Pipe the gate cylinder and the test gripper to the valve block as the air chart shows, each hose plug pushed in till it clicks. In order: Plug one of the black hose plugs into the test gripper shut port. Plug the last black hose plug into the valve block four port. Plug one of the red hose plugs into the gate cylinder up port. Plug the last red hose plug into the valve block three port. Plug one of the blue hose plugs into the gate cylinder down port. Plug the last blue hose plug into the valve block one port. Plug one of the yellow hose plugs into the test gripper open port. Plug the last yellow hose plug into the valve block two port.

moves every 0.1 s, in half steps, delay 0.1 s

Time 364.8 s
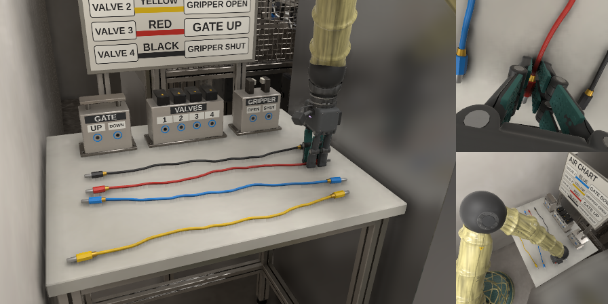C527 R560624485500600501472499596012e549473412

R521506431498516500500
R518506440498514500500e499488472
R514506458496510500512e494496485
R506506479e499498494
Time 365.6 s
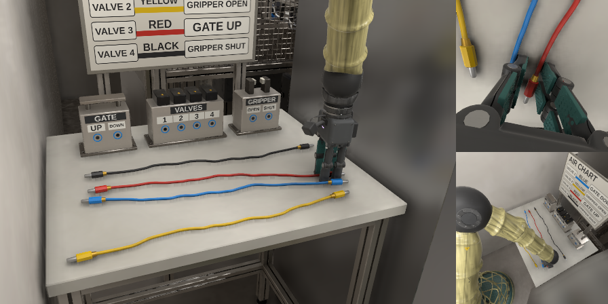C527 R565624470500600500483500598024e549468403

R500454500500500500510
R500436498
R500446500
R500474500
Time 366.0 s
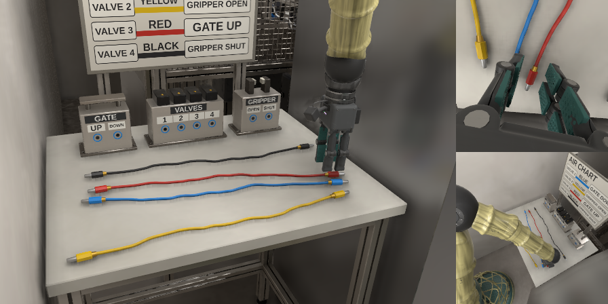C527 R565614470500600500483500598034e550465396

R500496502
hold
hold
hold
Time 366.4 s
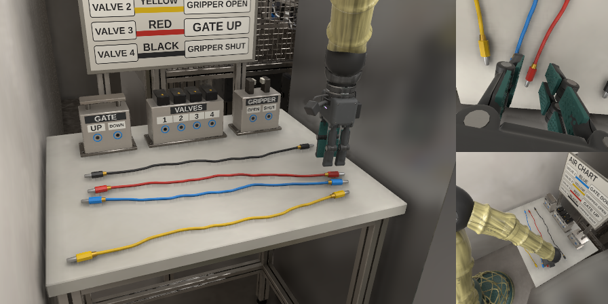C527 R565612470500600500483500598034e550464393

hold
R488492536500494500511
R476482573500488500500
R467478600500486500500
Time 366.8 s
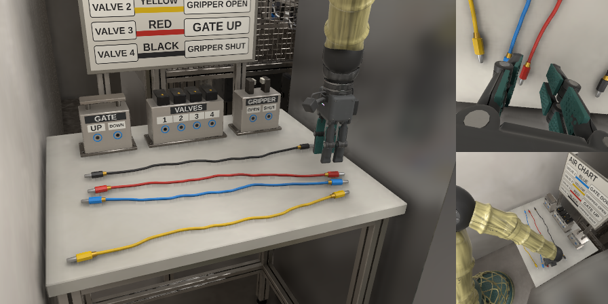C527 R563611475500600500480500598045e550464395

R464478609500484500500
R466480608502482500500
R469490600502484500500
R476514573500488502500
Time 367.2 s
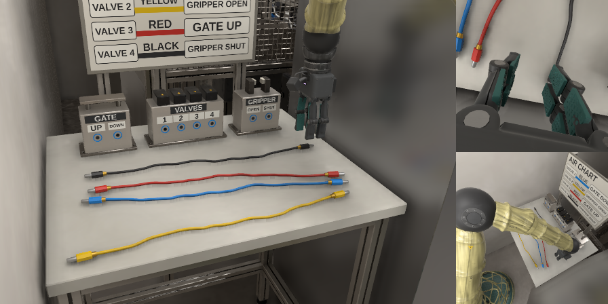C527 R555607498501600500468500595045e548470406

R485532548500492502500
R494526521
hold
R500498496
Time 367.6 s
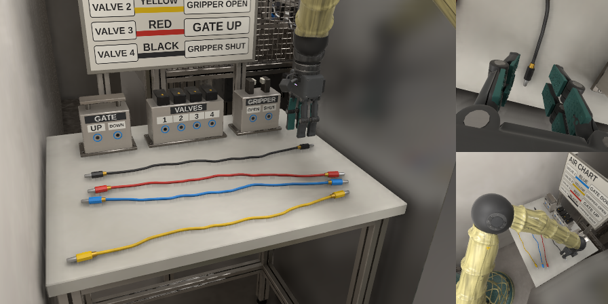C527 R553612508500600499463501593045e548476416

R500496498502500500500
R500504500502500500480
R500524500500502500500
R502544498500504500500
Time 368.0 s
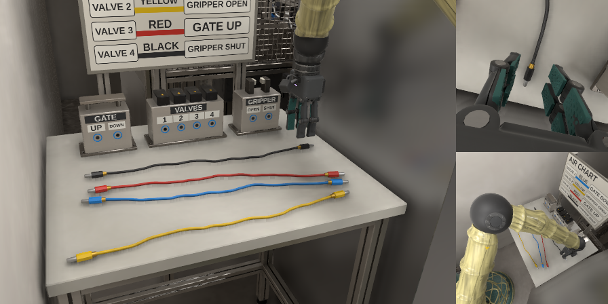C527 R552612508500600500464500593037e548476416

R502548500
R500542500500502500500e490522517
R500528498
R500520498
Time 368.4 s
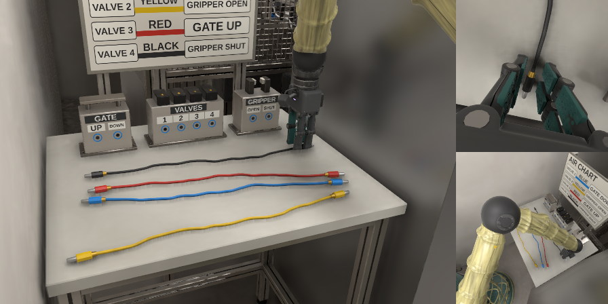C527 R553622508500600500466500594025e546481421

R502516498
R502516498
R500512498
R500512500500500500475
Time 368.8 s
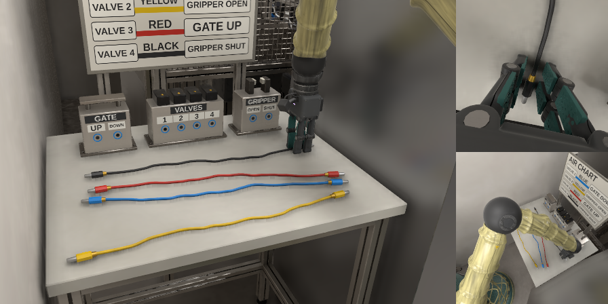C527 R553624507500600501465499594025e546482422

hold
hold
R500512500
hold
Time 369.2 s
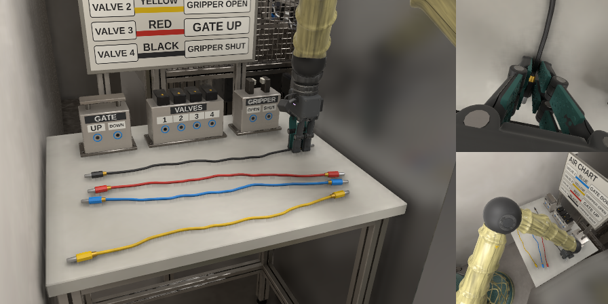C527 R553624507500600501466500594012e546482422

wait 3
R500488500500492500500
R500466500500482500500
R500454500500468500500
R500456498500456500500
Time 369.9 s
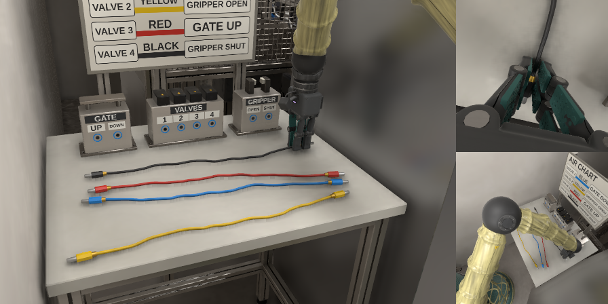C527 R553621508500600501459500591012e548480421

R498464498498450500500
R496470500498448500500
R496470498500448500500
R494468497500450500500
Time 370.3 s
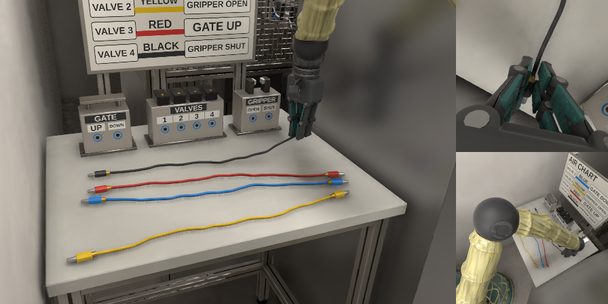C527 R552613508500600500430500571012e556473420

R489468495500450500500
R485472496500450500500
R480480498500450500500
R474490501500450500500
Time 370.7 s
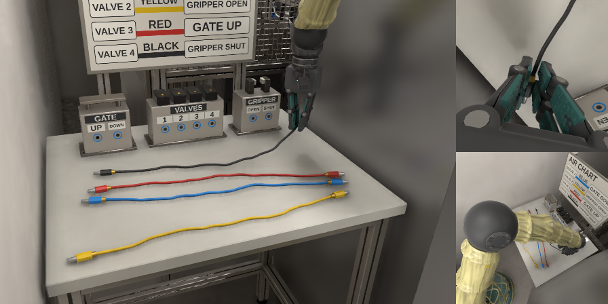C527 R550607507500600501408500539012e564467420

R475502509500448500500e518502520
R477510515500448500500
R484516520500450500500
R488518521500450502500
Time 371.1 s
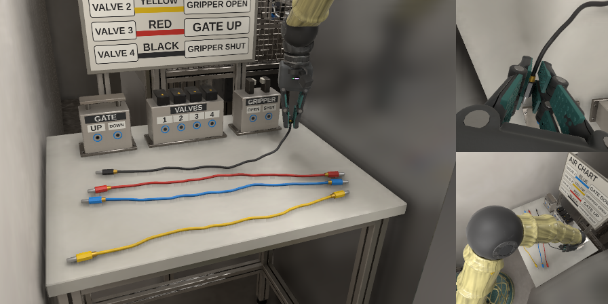C527 R545607509501600500400501501012e568467424

R491522525500454502500
R487520530500460500500
R484518538500476500500
R484512540
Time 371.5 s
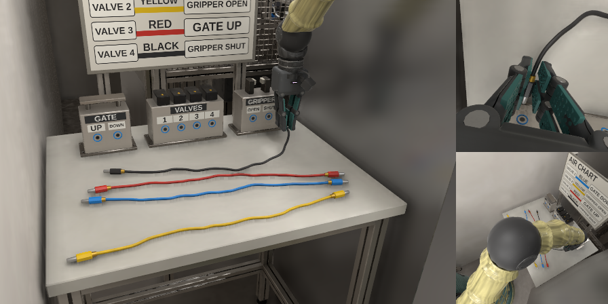C527 R542611514500600500406500467012e574470433

R491506525
hold
R500498498
hold
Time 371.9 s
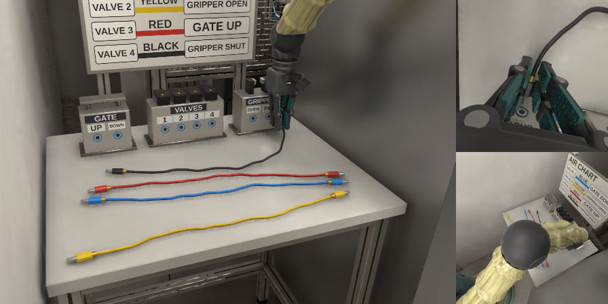C527 R540613520500600500407500464012e573474438

hold
hold
R495498507
R489496513
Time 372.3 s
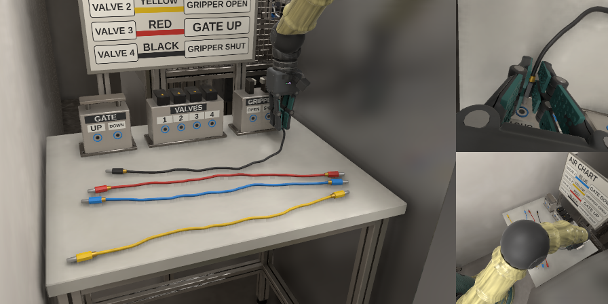C527 R540613520500600500407500464012e573474438

R490496515
R492498515
R495500513
R495502511
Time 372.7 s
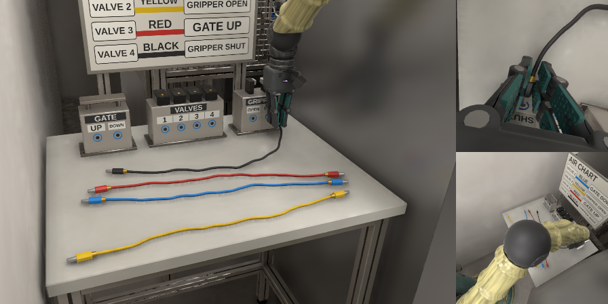C527 R538613523500600500407500464012e572476439

R495502511
R495502511
hold
hold
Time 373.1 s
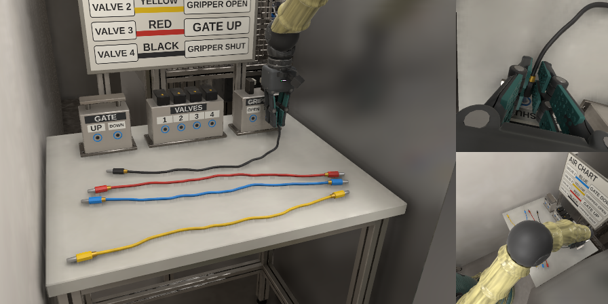C527 R537613526500600500407500464012e572478441

R498500504
hold
R496500504
R495500513
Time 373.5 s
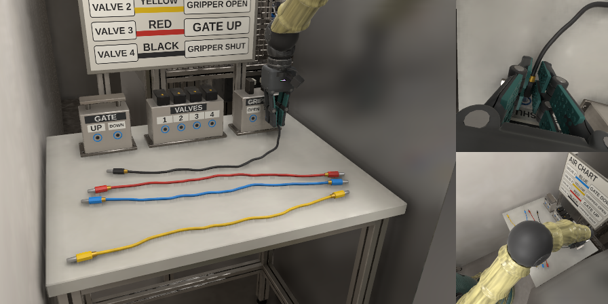C527 R537613526500600500407500464012e572478441

R492500519504498502500
R492500521
R490500521
R492500519
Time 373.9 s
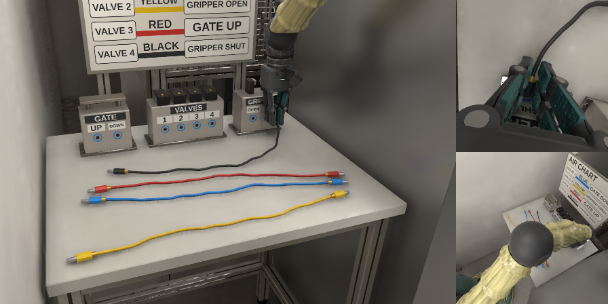C527 R536613528500600500407500463012e571479442

R493500513
R496500504502500500500
R500498498
R502498496500500500500
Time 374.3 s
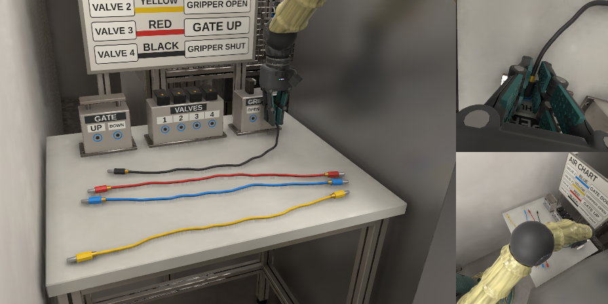C527 R536613528500600500407501463012e571480442

hold
hold
R500498496500500500517
hold
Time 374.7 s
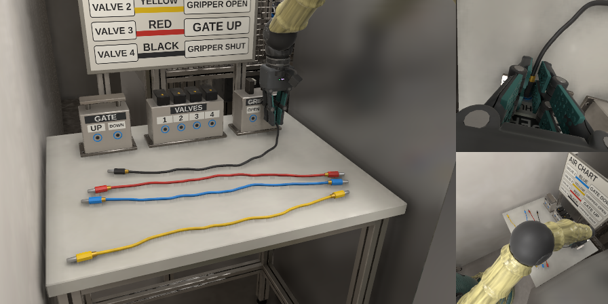C527 R536613528500600500407501463013e571479442

hold
hold
R500500498
hold
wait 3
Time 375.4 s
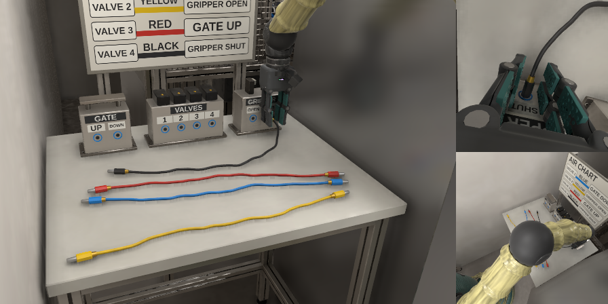C527 R536613528500600500407500463030e571479442

hold
R500498498
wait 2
R465494476500488500516
R431490453500474500500
R403486436500464500500
R377480421500458502500
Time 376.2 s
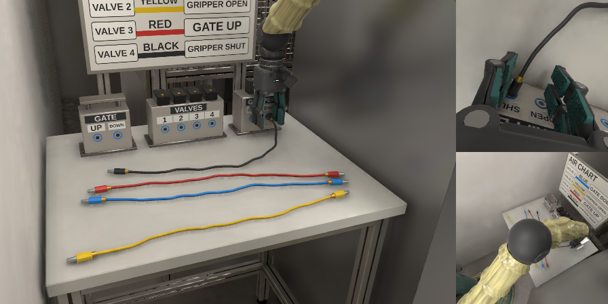C527 R532613525502600501411502454054e569478440

R493494491502502500500 B500500500
R499490494504508500488 B500500501
R478488466
R483480472 B500500497
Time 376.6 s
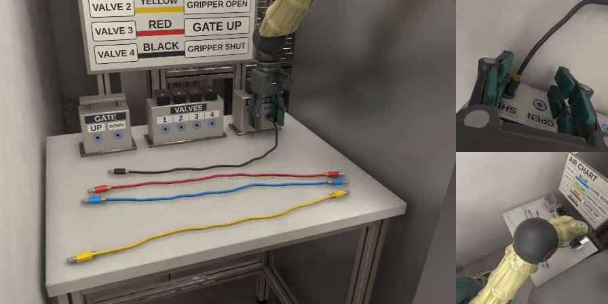C527 R531615525504600502412504453062e563474429

R485482473
R486486479
hold
R487498495
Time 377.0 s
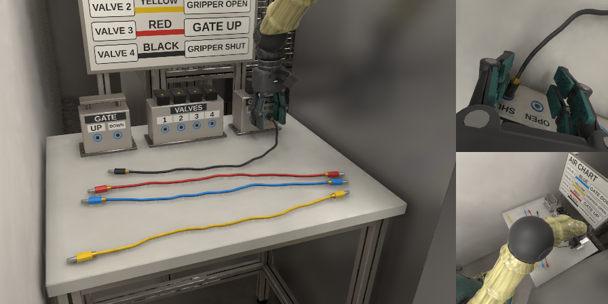C527 R532613523505600502412506453059e563473428

R488504501496496504507
R491510509
R498516516
R515520529
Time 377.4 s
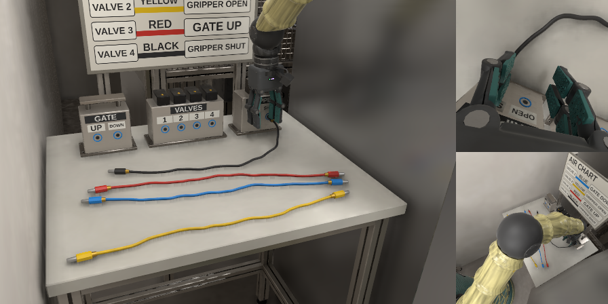C527 R529610519505600503413505451057e566475433

R522518532496500502493
R518496518495504507500
R509472507495508511490
R517464512497510506500
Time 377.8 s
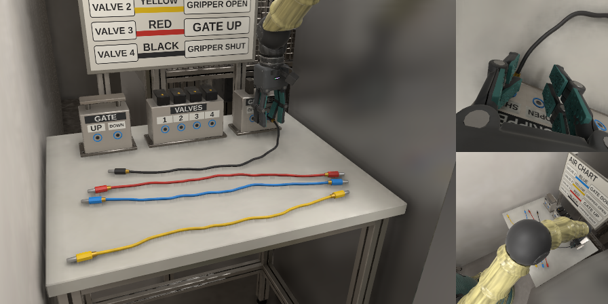C527 R533611524501600499412501453044e570477438

R530466519498510502500
R524484516498508500500
R511500511
hold
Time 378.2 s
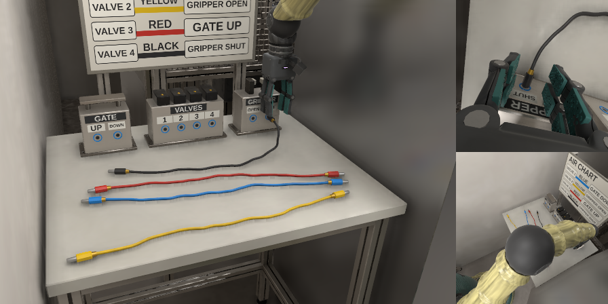C527 R538606527499600498409498459045e576475440

hold
hold
R500500498502500500484
R498516500504504500500
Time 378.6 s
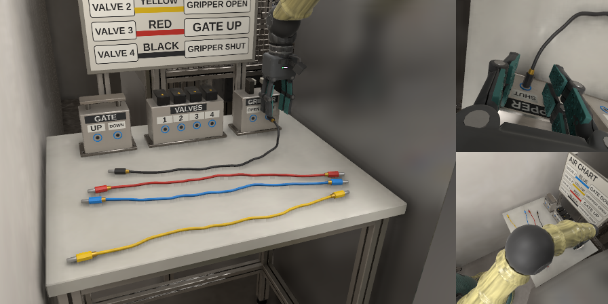C527 R537605527499600498409499459046e576475441

R496528498504508500500
R494532497504506498500
R496530496502504498500
R498518496500502500500
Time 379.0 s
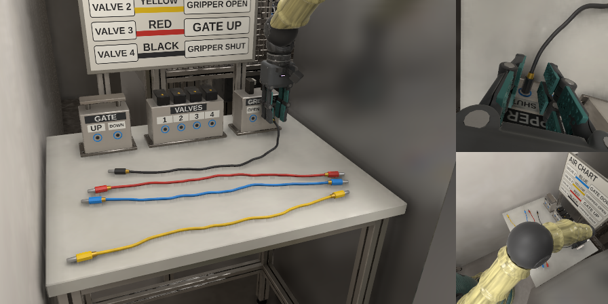C527 R536611527500600501407501463030e573477441

R500504498
hold
R500498498
hold
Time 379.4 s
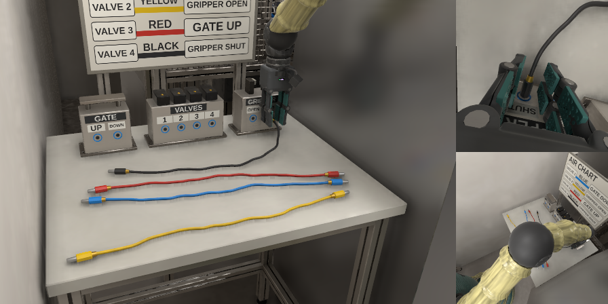C527 R536613527500600500407500463030e572479441

hold
R502498500
R504498500500502500470
hold
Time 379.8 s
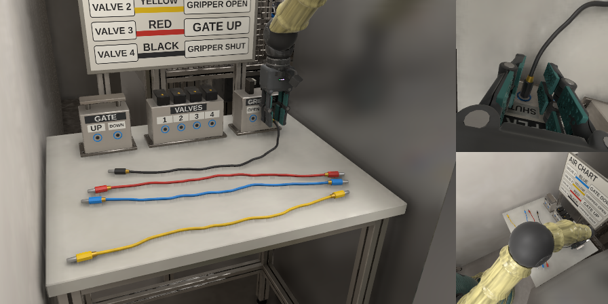C527 R536613527500600500407500463030e572479441

hold
hold
hold
R498500502
R497500506502500502500
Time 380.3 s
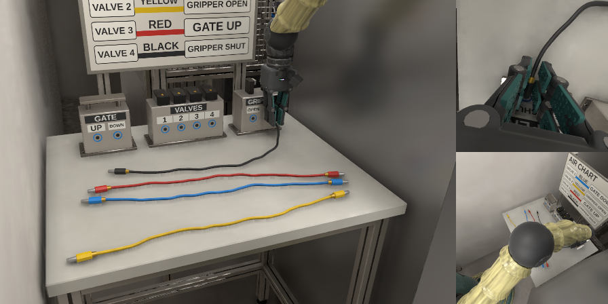C527 R537613527500600500407500464013e572479441

R495500513
R492500517
R492500517
R494500515
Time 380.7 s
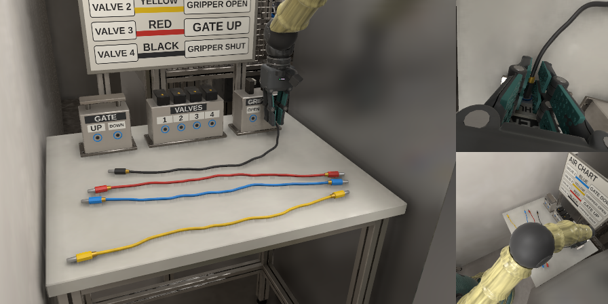C527 R537613527500600499407500464013e572479442

R497500506
R500500498502500502500
R500500496502500500500
hold
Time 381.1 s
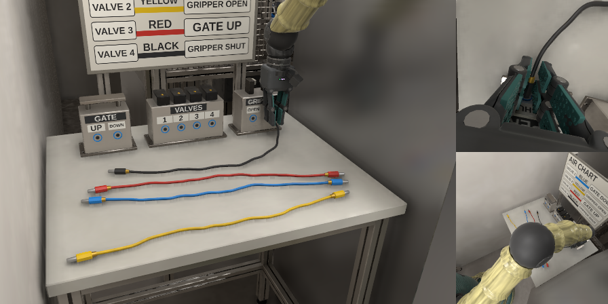C527 R537613527500600500407500464013e573479442

hold
R500498498500498500517
hold
hold
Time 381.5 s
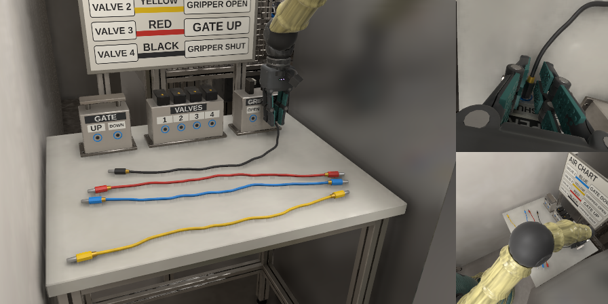C527 R537613527500600500407500464027e572479442

hold
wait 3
R500500498500500500470
hold
hold
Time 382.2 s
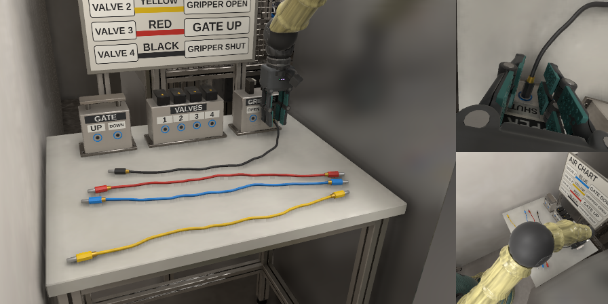C527 R537613527500600500407500464029e572479442

R500498498
R500498500
R497498506
R493498513
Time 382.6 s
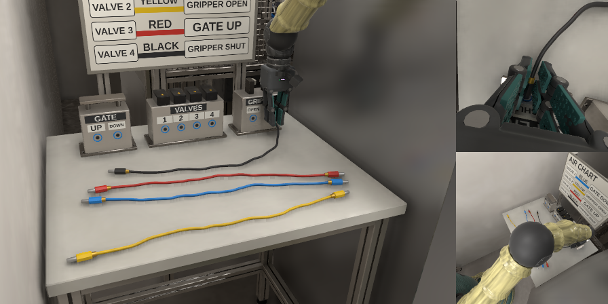C527 R537613527500600500407500464013e572479442

R494498515
hold
R497500506
R500500500504500502517
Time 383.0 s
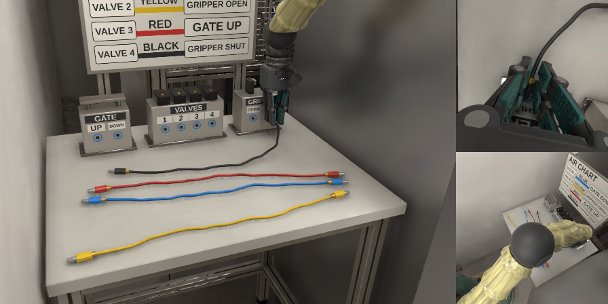C527 R537613527501600498407500464013e572480443

R500500498
hold
R500498498502500502500
hold
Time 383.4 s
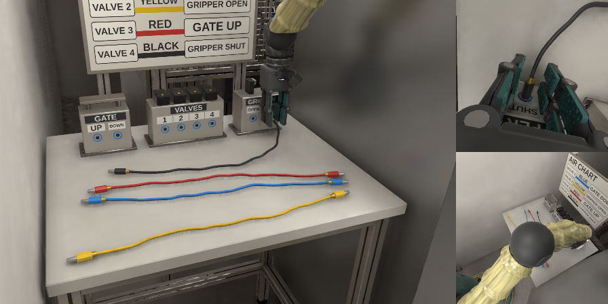C527 R537613527501600500407500464030e572479442

hold
hold
R497470488500498500500
R487446475500494500516
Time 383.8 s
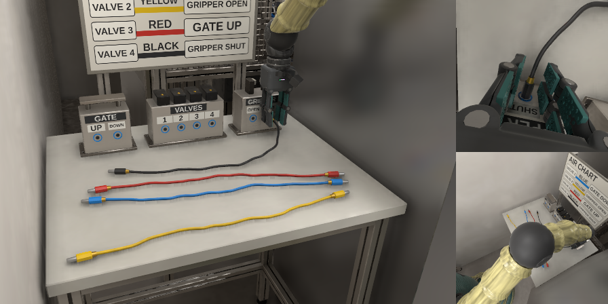C527 R537613527500600500407500464030e573479442

R459442456500482500500
R427456442500470500500
R405478438500464498500
R397494437500460498500
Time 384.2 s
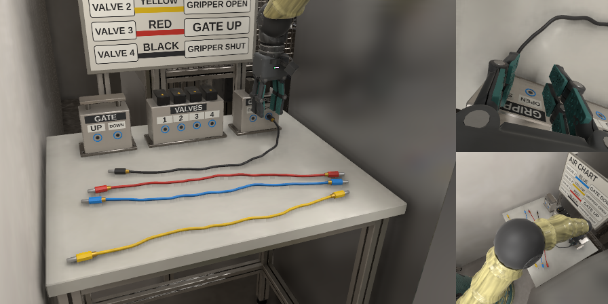C527 R528603519500600500412500452046e572472434

R397500437500460500500
R397500437500462502500
R397500437500462502500
R395500437498460500500
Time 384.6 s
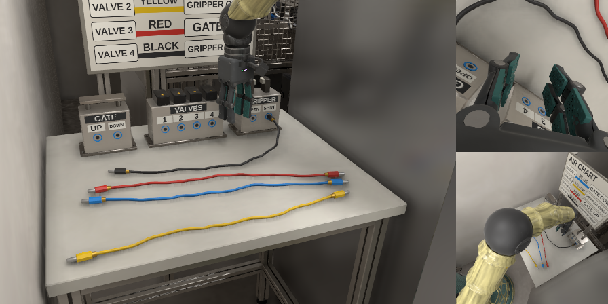C527 R506602505500600501430501429046e564473428

R397500439498460500500
R397500437500462502500
R399500439500462502500
R397500437500460502500
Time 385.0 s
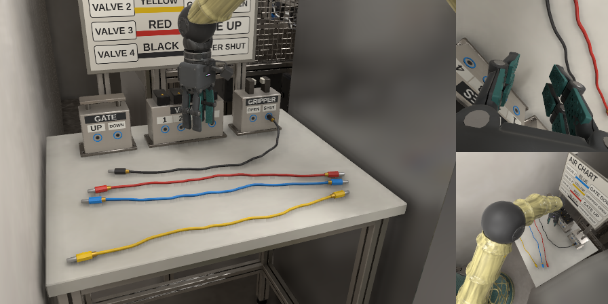C527 R483602492501600501454501411046e555476424

R397500439500462502500
R399502439498462500500
R403506440498464500500
R412516447500466502500
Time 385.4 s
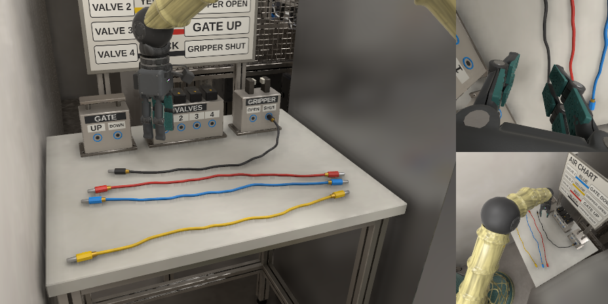C527 R460602478501600500483500402046e545482420

R435532461500476502500
R463542478500486502500e469532495
R485530492
R498510498
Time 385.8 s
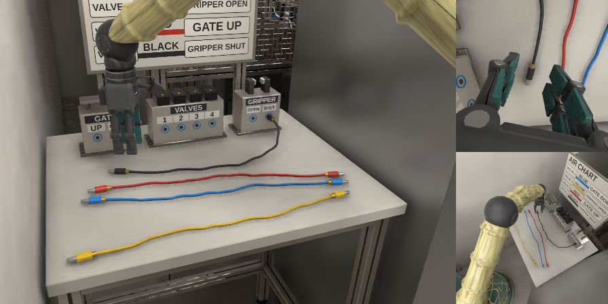C527 R446609469501600500501500400046e536490418

hold
hold
R498524498500498500479
R498548498500496500500
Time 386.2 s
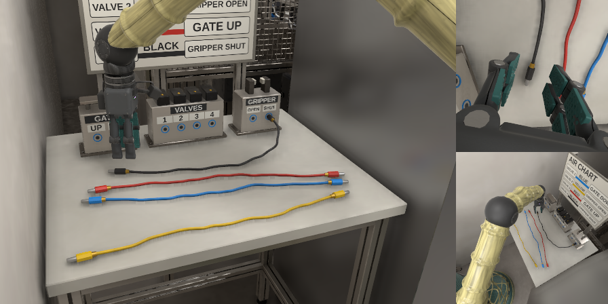C527 R446610469500600500502500400046e536491418

R498554498500496500500
R500544498
R500530498
R500520500
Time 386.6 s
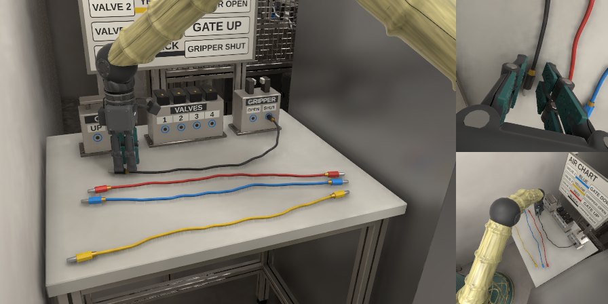C527 R445620468500600500504500400025e533496420

R500518500
R500516500
R500510500
hold
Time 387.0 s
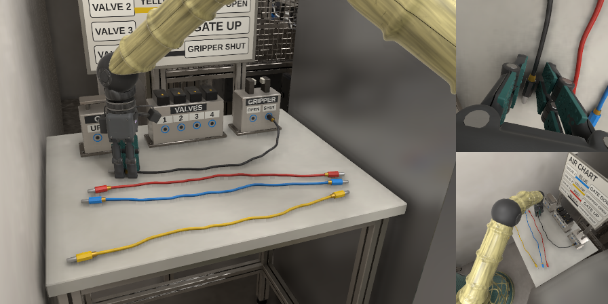C527 R445624468500600500504500400025e532498421

hold
R500506500500500500490
R500506500500500500490
R500506500500500500490
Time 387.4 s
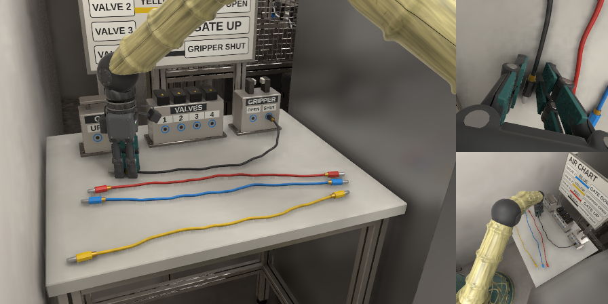C527 R445624468500600500504500400021e532498421

R500506500500500500492
R500506498500500500493
R500506500500500500493
R500506500500500500494
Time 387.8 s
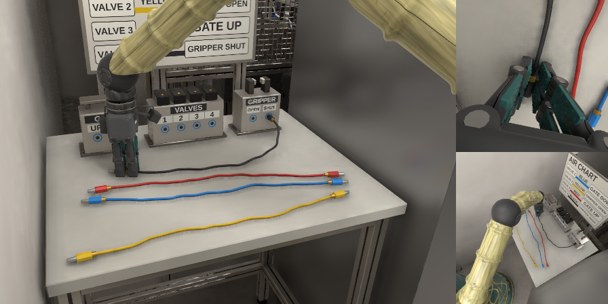C527 R445624468500600501504501400012e532498421

hold
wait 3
R525490509500508500500
R550476519500518500500
R573474528500534500500
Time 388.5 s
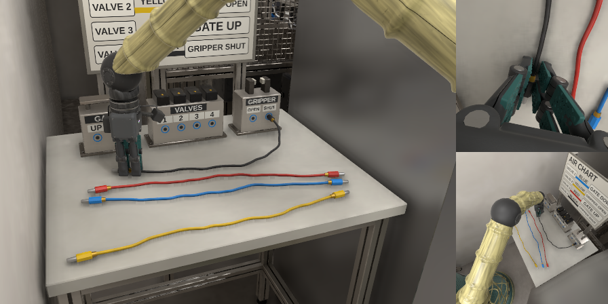C527 R448623470500600501500501400012e533497421

R586484533498546500500
R588496535500552498500
R588500535500552498500
R588498535500552498500
